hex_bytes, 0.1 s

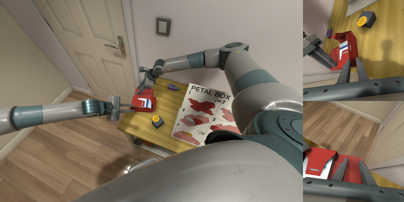R -92 642 534, -54 84 4, 5 -2 100, 41. L -121 618 366, 56 71 42, -4 53 -85, 20. Base. Head -22 55. Camera 660, 0 83 56, 100 0 0

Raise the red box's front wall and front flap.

7F07FD7D97FF7F8834AE1800800800800800800DAF800800800800800
